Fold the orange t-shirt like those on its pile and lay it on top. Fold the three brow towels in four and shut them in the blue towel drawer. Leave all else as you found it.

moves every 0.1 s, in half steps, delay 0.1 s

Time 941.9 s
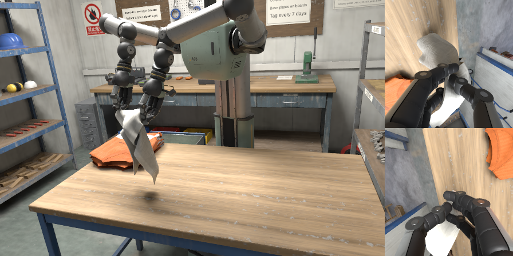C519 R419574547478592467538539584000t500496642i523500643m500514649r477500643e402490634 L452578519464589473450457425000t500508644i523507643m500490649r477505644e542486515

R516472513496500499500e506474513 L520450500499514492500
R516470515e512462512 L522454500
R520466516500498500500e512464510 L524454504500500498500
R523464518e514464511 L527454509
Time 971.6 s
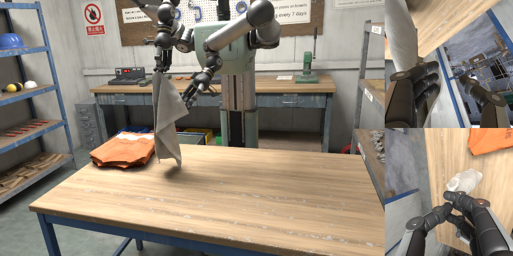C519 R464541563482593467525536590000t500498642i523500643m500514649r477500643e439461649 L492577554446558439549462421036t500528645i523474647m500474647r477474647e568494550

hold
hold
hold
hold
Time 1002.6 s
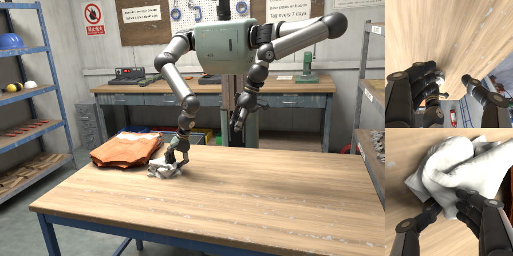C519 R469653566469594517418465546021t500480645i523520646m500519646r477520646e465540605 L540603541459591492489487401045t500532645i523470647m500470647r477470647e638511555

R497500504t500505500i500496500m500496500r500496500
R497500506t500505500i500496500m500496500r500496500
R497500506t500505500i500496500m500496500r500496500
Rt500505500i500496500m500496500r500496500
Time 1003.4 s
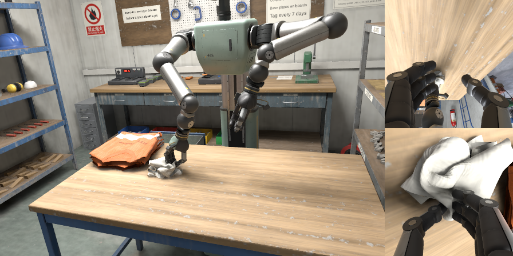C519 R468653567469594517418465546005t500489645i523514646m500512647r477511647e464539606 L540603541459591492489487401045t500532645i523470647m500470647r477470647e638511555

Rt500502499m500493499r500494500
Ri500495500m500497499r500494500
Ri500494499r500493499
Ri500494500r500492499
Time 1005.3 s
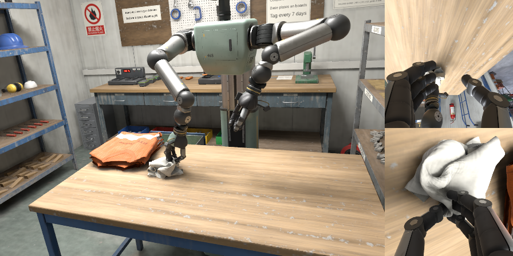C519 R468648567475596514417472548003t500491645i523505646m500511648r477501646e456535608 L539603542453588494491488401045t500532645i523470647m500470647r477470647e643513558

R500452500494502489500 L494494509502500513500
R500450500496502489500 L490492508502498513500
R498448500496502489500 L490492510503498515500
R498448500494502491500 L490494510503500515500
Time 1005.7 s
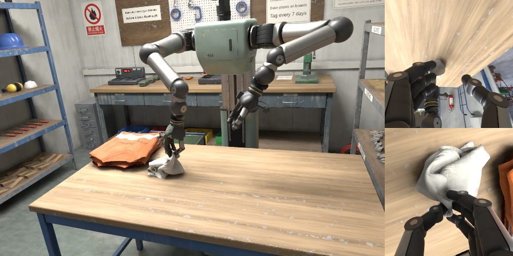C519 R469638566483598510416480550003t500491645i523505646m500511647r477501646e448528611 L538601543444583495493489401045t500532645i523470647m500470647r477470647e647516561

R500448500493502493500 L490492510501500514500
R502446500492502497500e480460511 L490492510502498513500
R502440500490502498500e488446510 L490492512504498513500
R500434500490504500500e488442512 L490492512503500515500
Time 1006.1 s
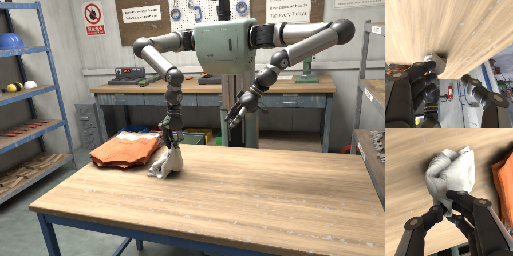C519 R469627565488599505416487552003t500491645i523505646m500511647r477501646e441520615 L535600545436576496495491401045t500532645i523470647m500470647r477470647e651518563

R500430500492504501500 L490492512501500514500
R500426500492502501500 L490492512501498514500
R498422500490502500500e492434519 L488492510503498515500
R500420498490504500500e499430518 L488490512504500513500
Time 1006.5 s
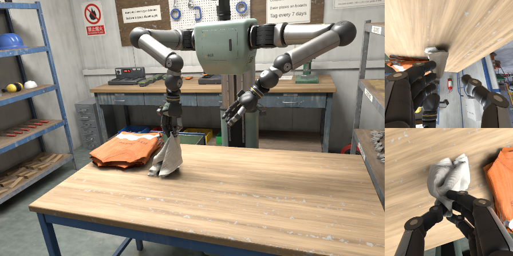C519 R469612564487599498417490555003t500491645i523505645m500511647r477500646e438508618 L533598547428569497496492400045t500532645i523470647m500470647r477470647e653520566

R500418498490504500500e496444520 L490490512502500513500
R500418498490502498500e500440522 L490492512501498514500
R500420498492502501500e506434523 L488492510503498515500
R500420498492504501500e504444523 L490492510503500515500
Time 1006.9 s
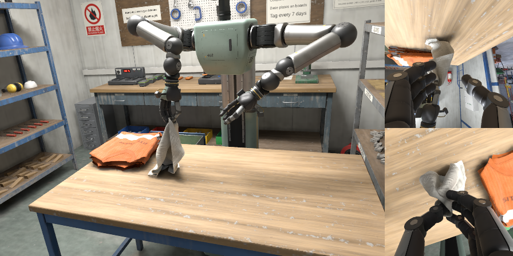C519 R469595563487599491418495557003t500491645i523505645m500511647r477500646e437494623 L530596549421561498498494400045t500532645i523470647m500470647r477470647e655522567

R500422500490504500500e500456524 L492494509502500513500
R498424498490504500500 L490494508502498513500
R500430500490502500500 L490494510501498514500
R500436500490502500500e506458525 L492494511503500515500
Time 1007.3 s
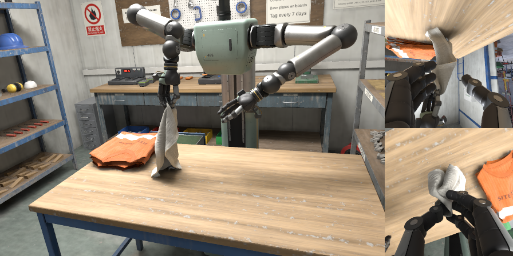C519 R470578562487598484420499560003t500491645i523505645m500511647r477500646e437483629 L528595550415553499499496400045t500532645i523470647m500470647r477470647e656523568

R500442500490504500500e511452526 L494496509503500515500
R500450500492504501500e508464522 L495496507502498513500
R500458502492504501500 L495496505502498513500
R500466502490502500500 L495496505503500515500
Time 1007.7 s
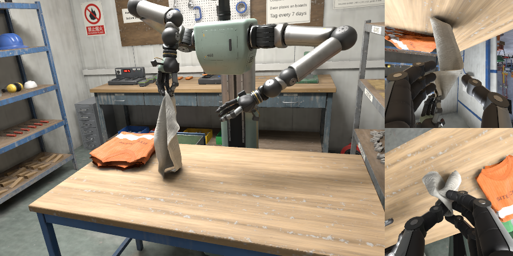C519 R470566561486596478421503562003t500491645i523504645m500512647r477498645e438474635 L526594551410544499500498400045t500532645i523470647m500470647r477470647e656525569

R500476502492502501500 L497498506502500511500
hold
R499496504498500500500 L499498504500500502500
hold
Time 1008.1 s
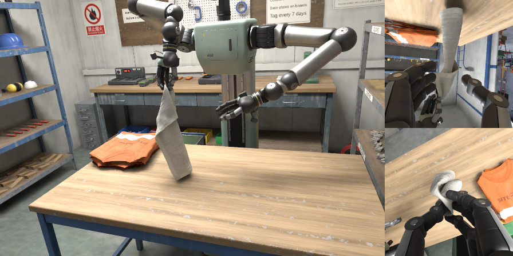C519 R470561561485595473422506563003t500491645i523504645m500512647r477498645e438472637 L526593552407538499501500400045t500532645i523470647m500470647r477470647e656526569

hold
hold
hold
hold
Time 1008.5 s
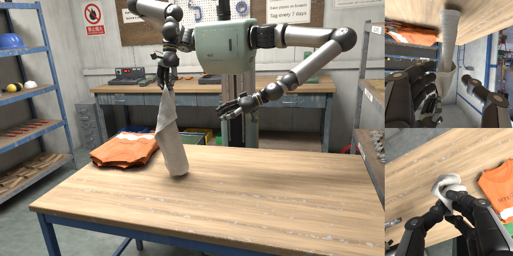C519 R470561561486595473422506562003t500491645i523504645m500512647r477498645e437472638 L526594551407537499501500400045t500532645i523470647m500470647r477470647e656526569

hold
hold
hold
hold
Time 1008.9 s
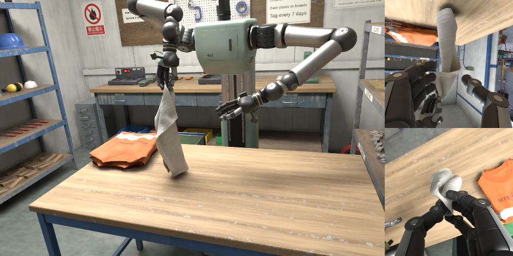C519 R470561561486595473422506562003t500491645i523504645m500512647r477498645e437472638 L526594552407537499501500400045t500532645i523470647m500470647r477470647e656526569

hold
hold
hold
hold
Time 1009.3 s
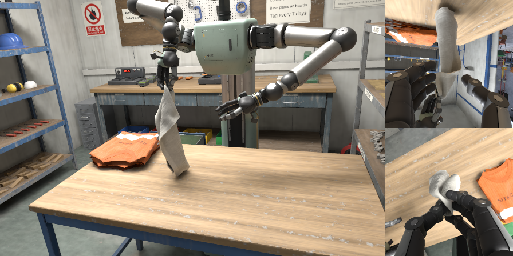C519 R470561561486595473422506562003t500491645i523504645m500512647r477498645e437472638 L526593552407537499501500400045t500532645i523470647m500470647r477470647e656526569

hold
hold
hold
hold
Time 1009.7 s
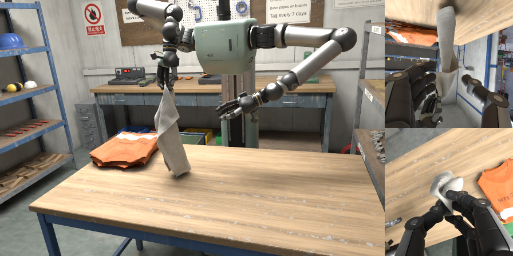C519 R470561561486595473422506562003t500491645i523504645m500512647r477498645e437472638 L526593552407537499501500400045t500532645i523470647m500470647r477470647e656526569

hold
hold
hold
hold
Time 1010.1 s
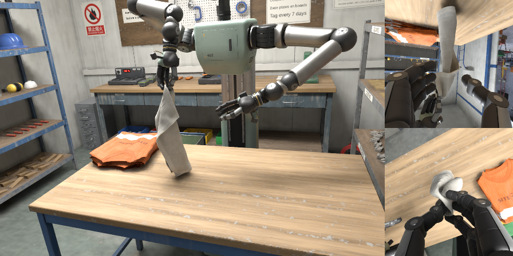C519 R470561561486595473422506562003t500491645i523504645m500512647r477498645e437472638 L526593552407537499501500400045t500532645i523470647m500470647r477470647e656526569

hold
hold
hold
hold
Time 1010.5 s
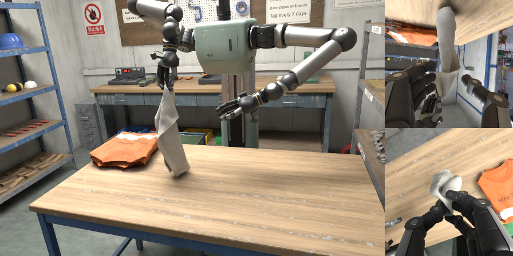C519 R470561561486595473422506562003t500491645i523504645m500512647r477498645e437472638 L526593552407537499501500400045t500532645i523470647m500470647r477470647e656526569

hold
hold
hold
hold
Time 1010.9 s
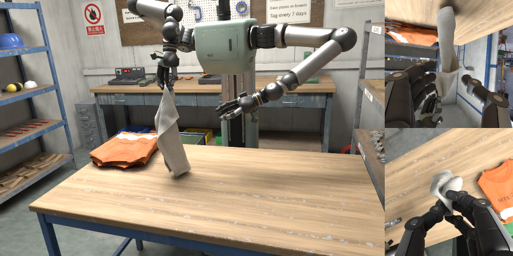C519 R470561561486595473422506562003t500491645i523504645m500512647r477498645e437472638 L526593552407537499501500400045t500532645i523470647m500470647r477470647e656526569

hold
hold
hold
hold
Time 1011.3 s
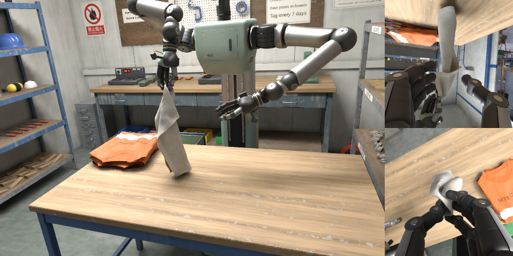C519 R470561561486595473422506562003t500491645i523504645m500512647r477498645e437472638 L526593552407537499501500400045t500532645i523470647m500470647r477470647e656526569

hold
hold
hold
hold
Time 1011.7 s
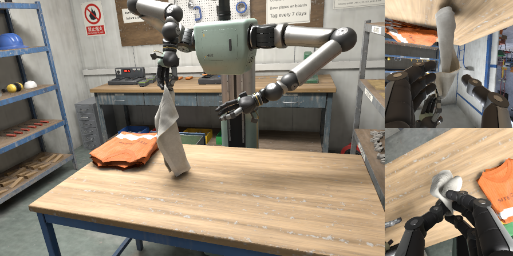C519 R470561561486595473422506562003t500491645i523504645m500512647r477498645e437472638 L526593552407537499501500400045t500532645i523470647m500470647r477470647e656526569

hold
hold
hold
hold
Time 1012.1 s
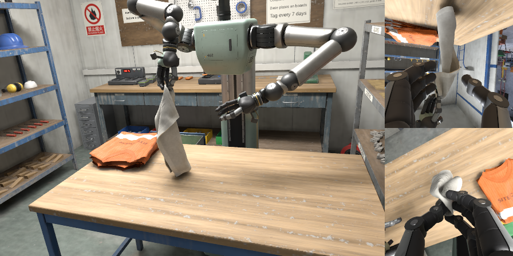C519 R470561561486595473422506562003t500491645i523504645m500512647r477498645e437472638 L526593552407537499501500400045t500532645i523470647m500470647r477470647e656526569

hold
hold
hold
hold
hold
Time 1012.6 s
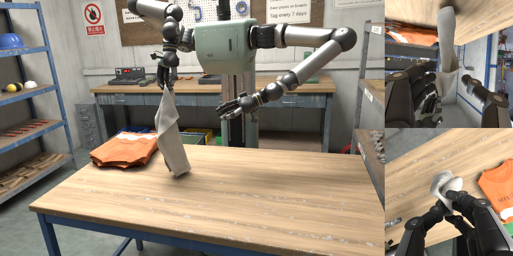C519 R470561561486595473422506562003t500491645i523504645m500512647r477498645e437472638 L526593552407537499501500400045t500532645i523470647m500470647r477470647e656526569

hold
hold
hold
R498492502498508498500 L495496505500496502500
R496484497497516495500 L491492506499494504500
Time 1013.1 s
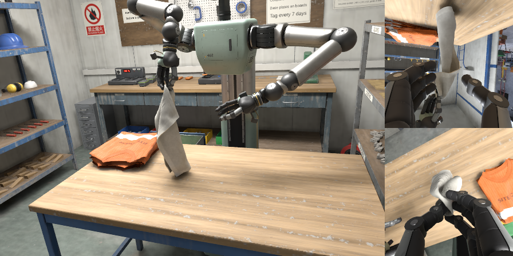C519 R470561561486595473422506562003t500491645i523504645m500512647r477498645e437472638 L526593552407537499501500400045t500532645i523470647m500470647r477470647e656526569

R497478495495518495500 L488488508499492504500
R497472495493518495500 L487484506499492504500
R497468495494518497500 L484484507499492504500
R495468493494518497500e516480503 L480482509497492506500i500501500m500501500r500501500
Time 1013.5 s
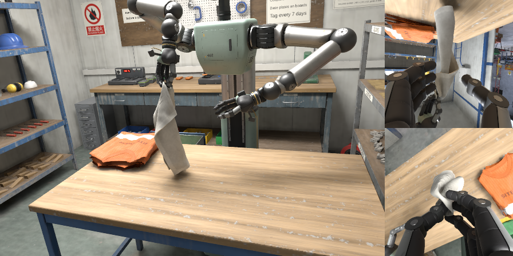C519 R469557559485595471431511571003t500492645i523504645m500512647r477497645e437471638 L524591552406534494506500400045t500532645i523470647m500470647r477470647e655527568

R496470491495518495500e515480505 L481482507497492506500
R496468491495518495500e511486504 L480480509499492504500
R495470493495518495500e515484505 L478478510499492504500
R495472495495518495500e519478506 L476478510499494504500t500499500
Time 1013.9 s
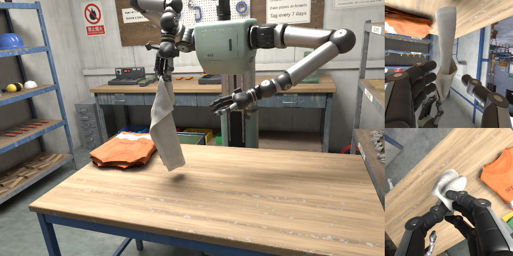C519 R468550557484594470442515580003t500492645i523504645m500512647r477497645e440467639 L520588553406531488512499401044t500532645i523470647m500470647r477470647e654528567

R496478497494518497500e514484502 L474476509499494506500
R498484498494518497500e509494497 L474476509499492506500
R498490498493522495500 L474478509497492504500
R496494497494524491500 L474476509497492504500
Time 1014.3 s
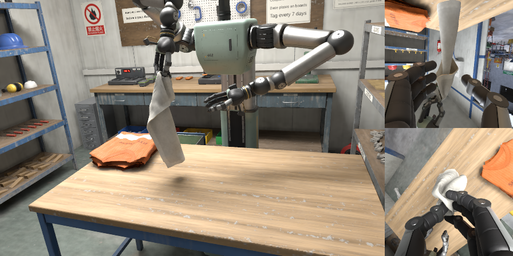C519 R468545555483593469454520586002t500492645i523504645m500512647r477497644e443464640 L514583554405527483517499402043t500531645i523470647m500470647r477470647e650529563

R496494499496526491500 L474476508499492506500
R498494502496526491500 L474476509499492506500
R500496502493524493500 L476476510499492504500
R498496500493524493500 L476476510499492504500i500501500m500501500r500501500
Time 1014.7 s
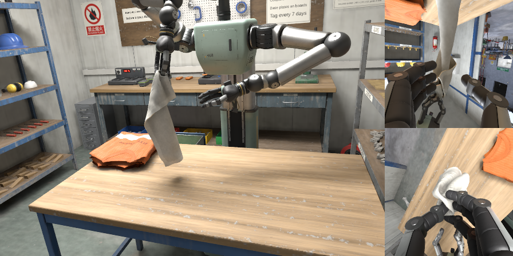C519 R467544554483593469472526592002t500492645i523504645m500512648r477496644e443464640 L509578555406524477523499403043t500531645i523470647m500470647r477470647e646530560

R498496500496526491500e509494497 L476476510499492506500
R498496500496526491500e514486502 L478478510497492506500
R498494502493526493500 L480480509497494504500
R500496502493524493500 L480482509499494504500t500499500
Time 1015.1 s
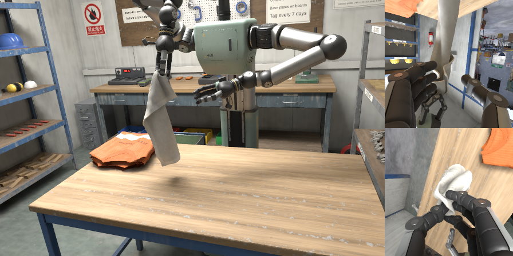C519 R467544553483593469492530595002t500493645i523504645m500513648r477496644e444463640 L504573556406521471529499404042t500531645i523471647m500471647r477471647e640532557

R500496502496524491500m500486495 L480482509499492506500
R498496502496526491500 L482484507499492506500
R498496502494526491500 L484486507499492504500
R500498502493524493500 L486486508499492504500i500501500m500501500r500501500
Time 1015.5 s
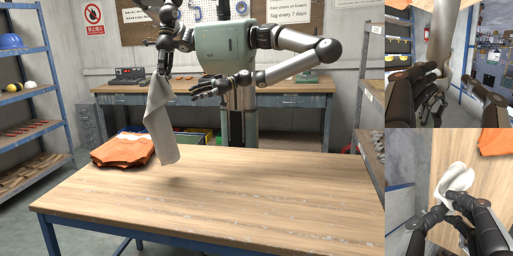C519 R467543553482593468512534593002t500493645i523504645m500513648r477496644e444464640 L500570557407517466534500406042t500531645i523471647m500471647r477471647e635535554

R499498504495524493500e503500496 L488488508497492506500
R500498502495524493500e508494499 L491492506497492506500
R500496502497516495500 L497496506
L499498504
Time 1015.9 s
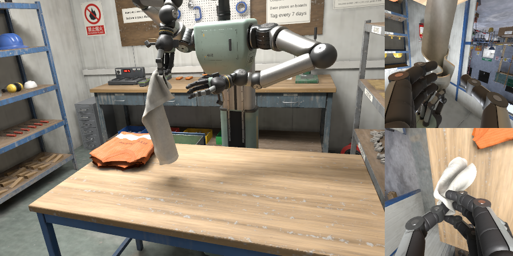C519 R467543552482593468531537588002t500493645i523504645m500513648r477496644e444464640 L497568558409514461539500408041t500530645i523472647m500472647r477472647e629540552

hold
Ri500496498
hold
hold
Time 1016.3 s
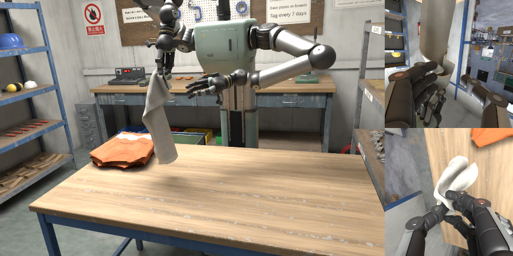C519 R467543552481593468533537587002t500493645i523503645m500513648r477495644e444464640 L497568558409513460540500408041t500530645i523472647m500472647r477472647e629541552

hold
L499498506
hold
hold
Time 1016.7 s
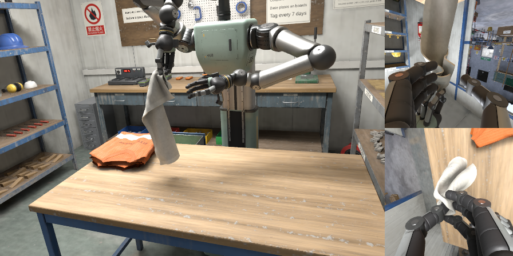C519 R467543552481593468533537587002t500493645i523503645m500513648r477495644e444464640 L497568558409514460540500408041t500530645i523472647m500472647r477472647e628541552

hold
hold
hold
hold
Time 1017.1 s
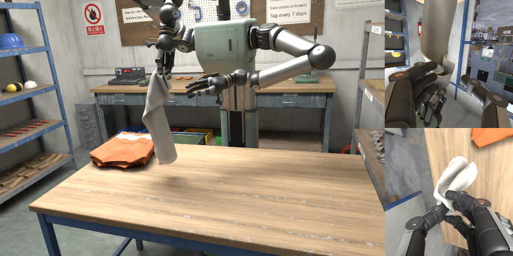C519 R467543552481593468533537587002t500493645i523503645m500513648r477495644e444464640 L497567558409514460540500408041t500530645i523472647m500472647r477472647e628541552

hold
hold
hold
hold
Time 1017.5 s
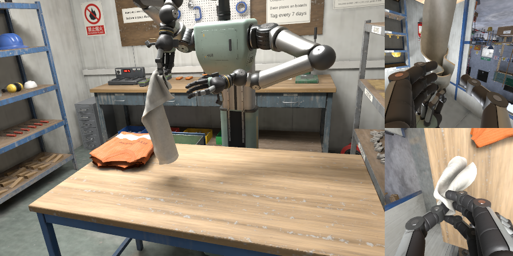C519 R467543552481593468533537587002t500493645i523503645m500513648r477495644e444464640 L497567558409514460540500408041t500530645i523472647m500472647r477472647e628541552

hold
hold
hold
hold
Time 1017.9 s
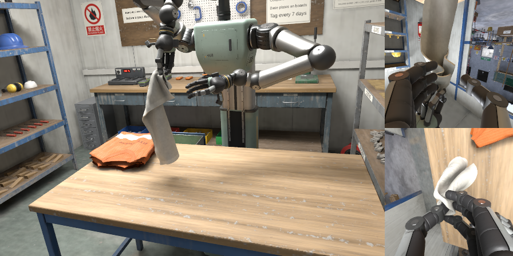C519 R467543552481593468533537587002t500493645i523503645m500513648r477495644e444464640 L497567558409514460540500408041t500530645i523472647m500472647r477472647e628541552

hold
hold
hold
hold
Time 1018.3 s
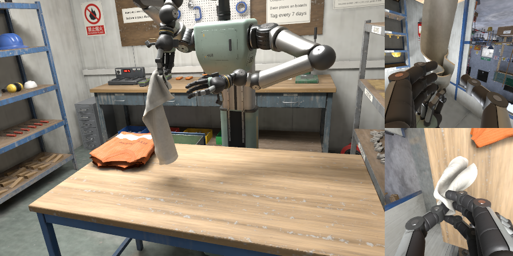C519 R467543552481593468533537587002t500493645i523503645m500513648r477495644e444464640 L497567558409514460540500408041t500530645i523472647m500472647r477472647e628541552

hold
hold
hold
hold
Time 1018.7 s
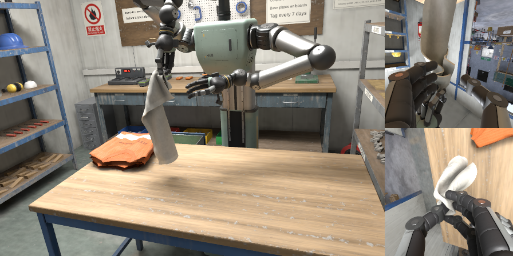C519 R467543552481593468533537587002t500493645i523503645m500513648r477495644e444464640 L497567558409514460540500408041t500530645i523472647m500472647r477472647e628541552

hold
hold
hold
hold
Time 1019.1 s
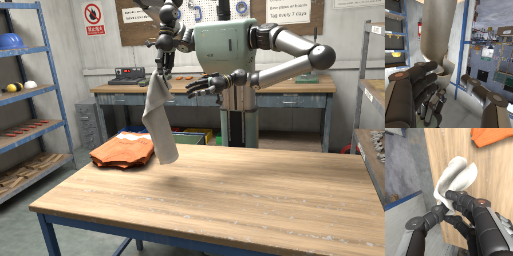C519 R467543552481593468533537587002t500493645i523503645m500513648r477495644e444464640 L497567558409514460540500408041t500530645i523472647m500472647r477472647e628541552

hold
hold
hold
hold
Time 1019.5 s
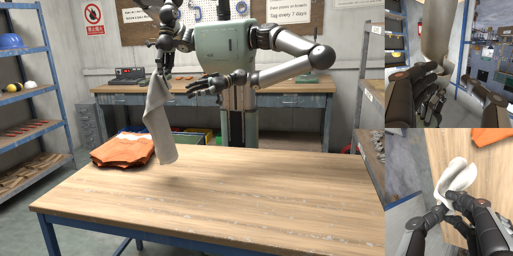C519 R467543552481593468533537587002t500493645i523503645m500513648r477495644e444464640 L497567558409514460540500408041t500530645i523472647m500472647r477472647e628541552

hold
hold
hold
hold
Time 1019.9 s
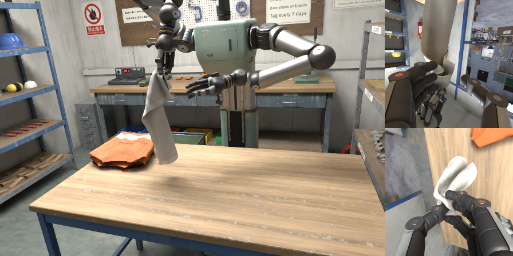C519 R467543552481593468533537587002t500493645i523503645m500513648r477495644e444464640 L497567558409514460540500408041t500530645i523472647m500472647r477472647e628541552

hold
hold
hold
hold
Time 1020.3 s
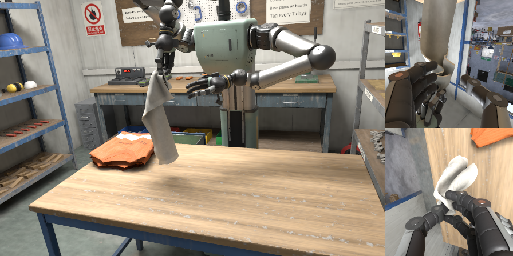C519 R467543552481593468533537587002t500493645i523503645m500513648r477495644e444464640 L497567558409514460540500408041t500530645i523472647m500472647r477472647e628541552

hold
hold
hold
hold
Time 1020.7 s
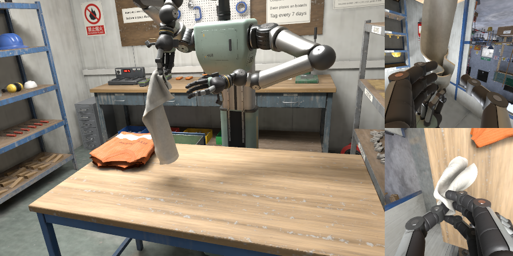C519 R467543552481593468533537587002t500493645i523503645m500513648r477495644e444464640 L497567558409514460540500408041t500530645i523472647m500472647r477472647e628541552

hold
hold
hold
hold
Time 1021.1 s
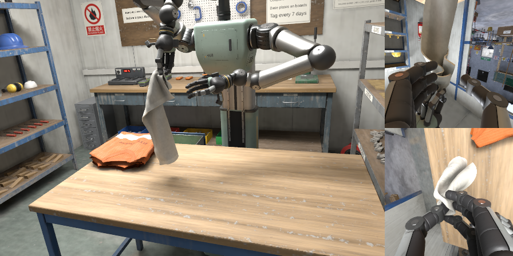C519 R467543552481593468533537587002t500493645i523503645m500513648r477495644e444464640 L497567558409514460540500408041t500530645i523472647m500472647r477472647e628541552

hold
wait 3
L500500498503510505500
L499502492504520509500
L501504486506522509500
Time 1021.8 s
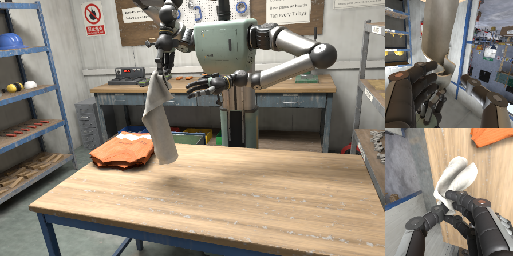C519 R467543552481593468533537587002t500493645i523503645m500513648r477495644e444464640 L497568557407512465536502407041t500530645i523472647m500472647r477472647e630539552

L501502482506524509500
L500502480506524509500
L498504477507524507500
L498502477506524509500
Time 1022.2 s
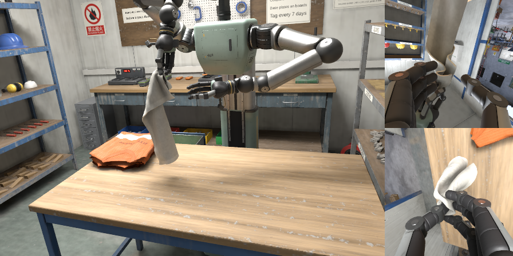C519 R467543552481593468533537587002t500493645i523503645m500513648r477495644e444464640 L497569553402506482519509402041t500530645i523472647m500472647r477472647e636535554

L498502477506524509500
L497504481506524509500
L497502483506522509500t500499500
L495502483507520507500
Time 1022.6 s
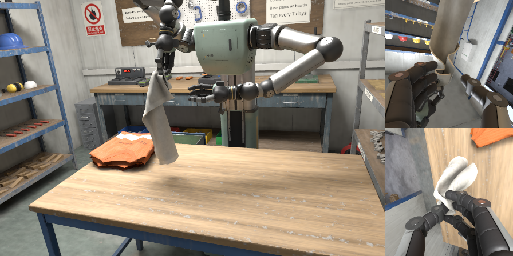C519 R467543552481593468533537587002t500493645i523503645m500513648r477495644e444464640 L497569549400499500500514401041t500530645i523472647m500472647r477472647e636533554

L491502484505520507500
L484502485504520509500i500501500m500501500r500501500e462510483
L480500486504518509500t500499500e457510482
L476500486505518507500
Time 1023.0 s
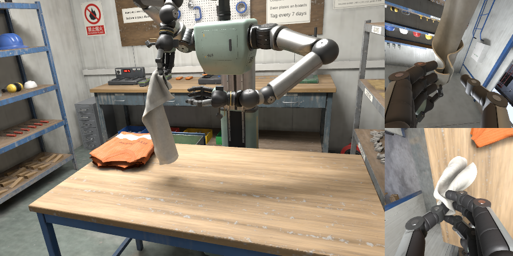C519 R467543552481593468533537587002t500493645i523503645m500513648r477495644e444464640 L494570545401493515484518403040t500530645i523472647m500472647r477472647e631535552

L476502487505518507500t500498500i500501500m500501500r500501500
L477502490504518509500
L479502490504518509500i500501500m500501500r500501500
L481500492505518507500i500501500
